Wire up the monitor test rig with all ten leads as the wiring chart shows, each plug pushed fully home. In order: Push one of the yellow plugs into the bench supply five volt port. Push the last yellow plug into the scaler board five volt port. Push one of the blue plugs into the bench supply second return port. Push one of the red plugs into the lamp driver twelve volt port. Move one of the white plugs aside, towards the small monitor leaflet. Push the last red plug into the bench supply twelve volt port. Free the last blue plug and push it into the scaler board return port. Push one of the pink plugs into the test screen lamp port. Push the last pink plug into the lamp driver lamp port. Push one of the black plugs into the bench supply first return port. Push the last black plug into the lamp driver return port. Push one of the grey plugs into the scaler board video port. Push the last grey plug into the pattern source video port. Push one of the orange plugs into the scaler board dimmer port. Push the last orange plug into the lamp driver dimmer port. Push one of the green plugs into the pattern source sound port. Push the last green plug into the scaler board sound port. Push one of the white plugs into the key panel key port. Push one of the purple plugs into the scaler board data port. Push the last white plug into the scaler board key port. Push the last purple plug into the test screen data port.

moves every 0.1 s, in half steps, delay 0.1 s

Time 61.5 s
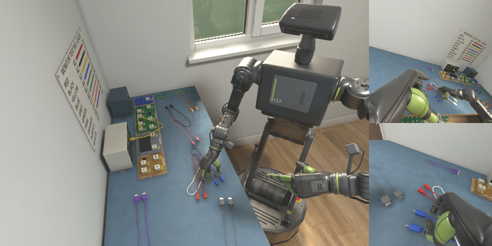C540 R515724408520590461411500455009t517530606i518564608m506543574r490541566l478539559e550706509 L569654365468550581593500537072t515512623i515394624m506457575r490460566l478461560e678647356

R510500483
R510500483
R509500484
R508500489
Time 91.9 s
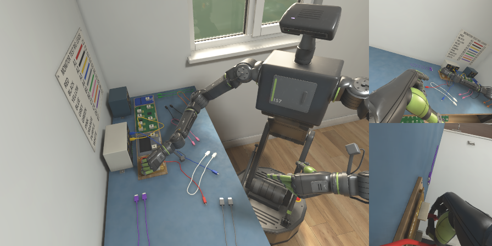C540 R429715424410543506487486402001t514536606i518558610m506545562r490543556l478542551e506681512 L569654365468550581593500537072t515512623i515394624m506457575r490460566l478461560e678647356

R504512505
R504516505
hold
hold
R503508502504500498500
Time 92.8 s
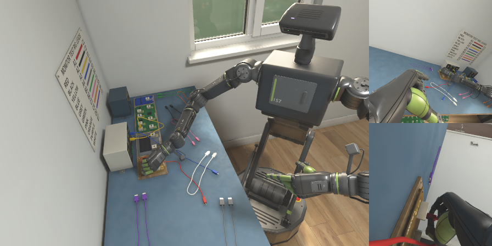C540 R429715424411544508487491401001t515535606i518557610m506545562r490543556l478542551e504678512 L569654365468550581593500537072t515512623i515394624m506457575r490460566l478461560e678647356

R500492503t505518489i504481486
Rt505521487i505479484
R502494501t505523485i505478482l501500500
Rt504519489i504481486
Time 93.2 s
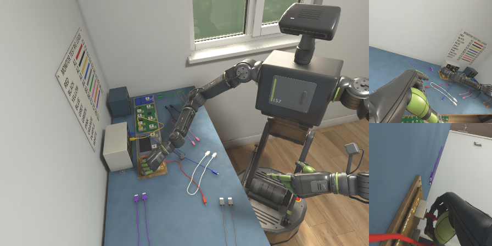C540 R428714424411544509487494401001t517535607i519557609m506545562r490543556l478542550e503677512 L569654365468550581593500537072t515512623i515394624m506457575r490460566l478461560e678647356

R502496501t501507497i501493496l500500501
R502498501t500499500i500501500l499500500
Rt500497500i500503500
Rt500494500i500505500
R504498501t500492501i499508499m500499505r500498504l501498502
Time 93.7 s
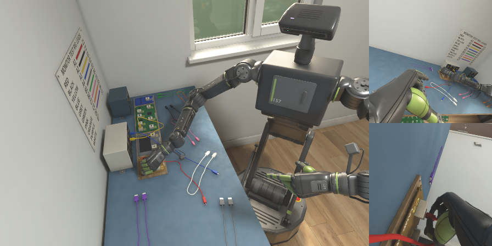C540 R428714424411544509487493401003t517533607i518559610m506545562r490543556l477542551e503677512 L569654365468550581593500537072t515512623i515394624m506457575r490460566l478461560e678647356

R506496499t500498500i499505499m500498507l502497504
R510494500m500499508r500498507l501499504
R516488499t500502499i500499499m500500506l501500503
R524482500m500500504r500500504l500501504
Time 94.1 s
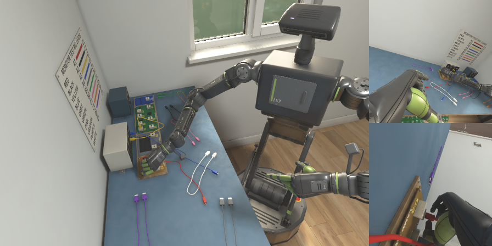C540 R430714424411544509487494401010t517529607i517565608m506543570r490540562l478540555e503677513 L569654365468550581593500537072t515512623i515394624m506457575r490460566l478461560e678647356

R528476498m500500503r500500502
R520482499r500500502l500500502
Rr500500502l500500501
hold
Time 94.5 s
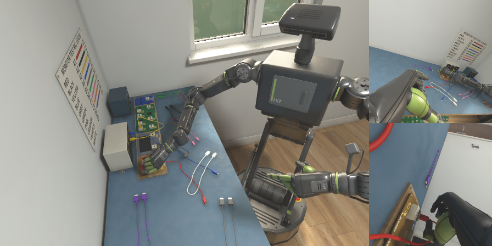C540 R434710423411544509487494401009t517530606i518564608m506543574r490540565l478540558e503676514 L569654365468550581593500537072t515512623i515394624m506457575r490460566l478461560e678647356

Rl501500501
R506496502t500498500i500502500
R525482503l501499501e496488509
R544466504503500500500
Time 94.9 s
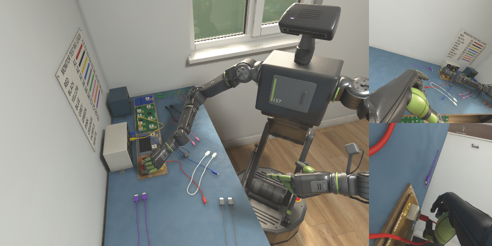C540 R435710424411544509487494401011t517529606i518565608m506543574r490540566l479540559e503676514 L569654365468550581593500537072t515512623i515394624m506457575r490460566l478461560e678647356

R555456502519498491500
R556456500539498483500
R549462500552496475500
R543470501558492467500
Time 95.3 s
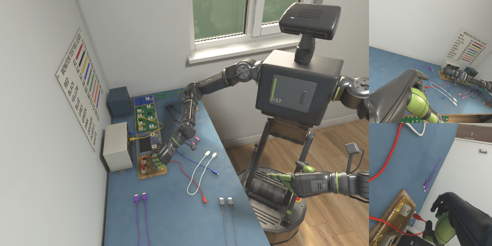C540 R447701424416550519489518402012t517528606i518566608m506543574r490540566l479539560e497667513 L569654365468550581593500537072t515512623i515394624m506457575r490460566l478461560e678647356

R540474502558490460500
R542478503556488456500
R544482504550486450500
R544486507544486445500
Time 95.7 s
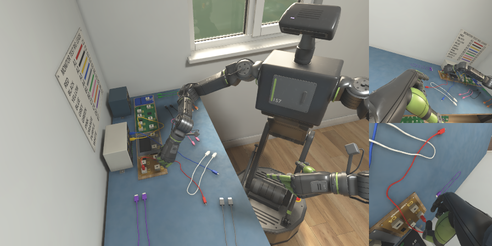C540 R455698426429561534505553415012t517528606i518566608m506543574r490540566l479539560e493664504 L569654365468550581593500537072t515512623i515394624m506457575r490460566l478461560e678647356

R546490508537486441500
R547494509530484438500
R549500510523484436500e495492455
R551506511520484433500e492480467
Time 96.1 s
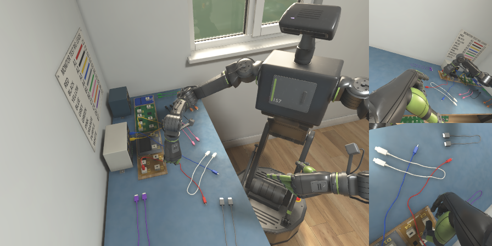C540 R467698428459579545545561435012t517528606i518566608m506543574r490540566l479539560e490662490 L569654365468550581593500537072t515512623i515394624m506457575r490460566l478461560e678647356

R554512517514484432500e489474480
R561518521507484431500e492478494
R573526525504484432500e499494502
R584534527500486434500e503508507
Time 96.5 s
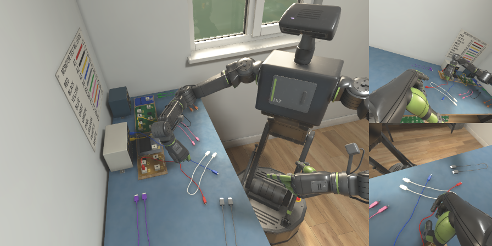C540 R482703432495588548578534447012t517528606i518566608m506543574r490540566l479539560e489658488 L569654365468550581593500537072t515512623i515394624m506457575r490460566l478461560e678647356

R593544532497488442500e509524519
R593548532498492452500
R582546526497496466500
R562540520497498480500
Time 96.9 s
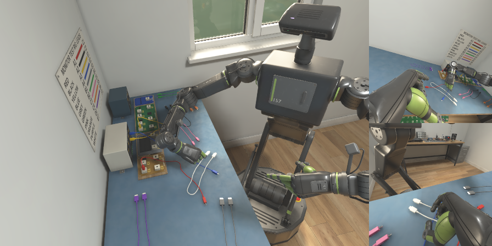C540 R502713438522585547588503453012t517528606i518566608m506543574r490540566l479539560e491664493 L569654365468550581593500537072t515512623i515394624m506457575r490460566l478461560e678647356

R535524510
R512506504
hold
hold
hold
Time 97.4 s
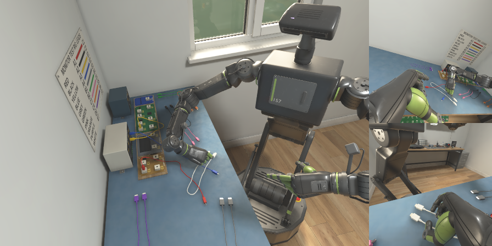C540 R506716439525585546588500453012t517528606i518566608m506543574r490540566l479539560e492666495 L569654365468550581593500537072t515512623i515394624m506457575r490460566l478461560e678647356

hold
R501512513496510502500
R500524524491520506500
R500530524487526508500
R501530516487526508500
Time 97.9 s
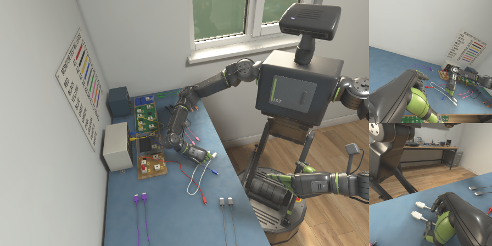C540 R506719442526588540583500445012t517528606i518566608m506543574r490540566l479539560e493665500 L569654365468550581593500537072t515512623i515394624m506457575r490460566l478461560e678647356

R504524508492516504500
R507516507
R512508511
R513504516
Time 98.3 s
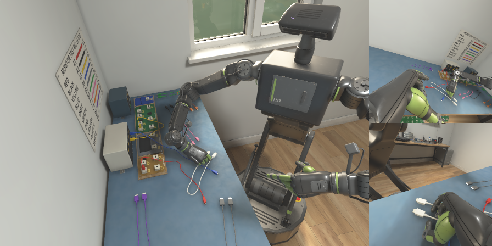C540 R507725443528590534578500437012t517528606i518566608m506543574r490540566l479539560e494664508 L569654365468550581593500537072t515512623i515394624m506457575r490460566l478461560e678647356

R513500519
R516498519
R514498515
R511500513
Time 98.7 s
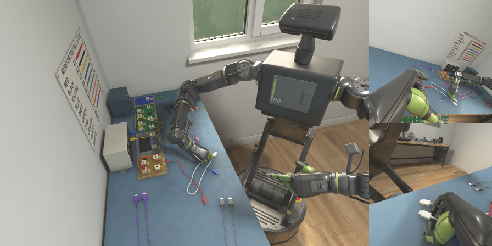C540 R509725447528590534578500437012t517528606i518566608m506543574r490540566l479539560e494663512 L569654365468550581593500537072t515512623i515394624m506457575r490460566l478461560e678647356

R507500507
R503502502
hold
hold
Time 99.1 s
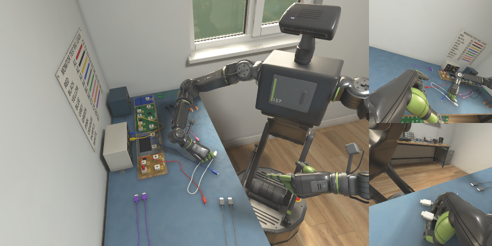C540 R510725448528590534578500437012t518528606i518566608m506543574r490540566l479539560e494662513 L569654365468550581593500537072t515512623i515394624m506457575r490460566l478461560e678647356

Rt500505500i500495500
hold
R502500501
Ri501495500
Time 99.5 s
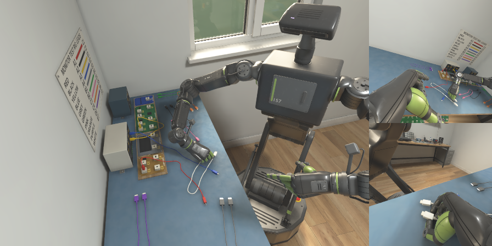C540 R510725448528590534578500437007t518531606i518563608m506543574r490540566l479539560e494662513 L569654365468550581593500537072t515512623i515394624m506457575r490460566l478461560e678647356

Ri501495500
Rt499500500i500499500
Rt500501499i500497498m500500499r500500499l500500499
Rt500506497i501493496m500500497r500500497l500500497
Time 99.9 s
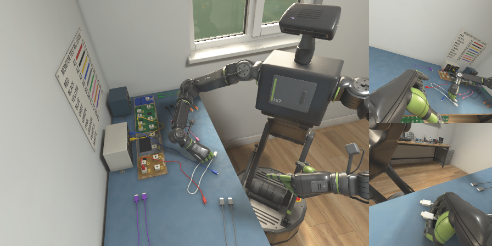C540 R510725448528590534578500437005t518532606i518560608m506543574r490540566l479539559e494662513 L569654365468550581593500537072t515512623i515394624m506457575r490460566l478461560e678647356

Rt501509496i502491495
Rt500505498i501494497m500500497r500500497l501500497
Rt500506497i501493496m500500497r500500497
Rt500504498i501494497m500500497r500500497l501501498
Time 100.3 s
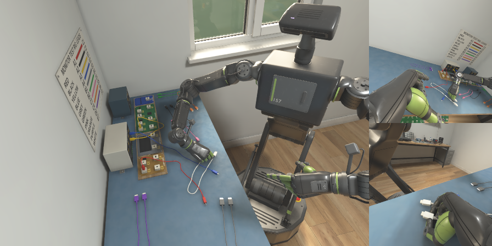C540 R510725448528590534578500437004t518533606i518560607m507543571r490540563l479539556e494662513 L569654365468550581593500537072t515512623i515394624m506457575r490460566l478461560e678647356

Rt500505497i501493496m500500497r500500497l500500498
Rt500507497i501492496m500500497r500500497l500500498
Rt500505497i501493496m500500497l500500498
Rt500506497i501492496m500500497r500501498l500501498
Rt501508496i502491495
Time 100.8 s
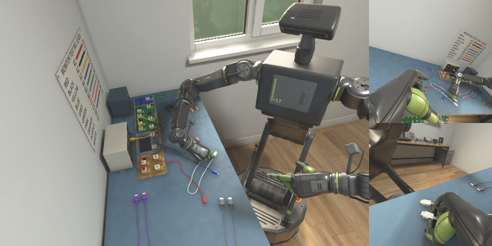C540 R510725448528590534578500437004t518533606i518560607m507544566r490540559l479540553e494662513 L569654365468550581593500537072t515512623i515394624m506457575r490460566l478461560e678647356

Rt500508496m500501498r499501498l500501499
Rt500510496i502489495r499501499l500501499
Rt500506497i501492497r500501499
Rt500505498m500501499r500501499l500501499
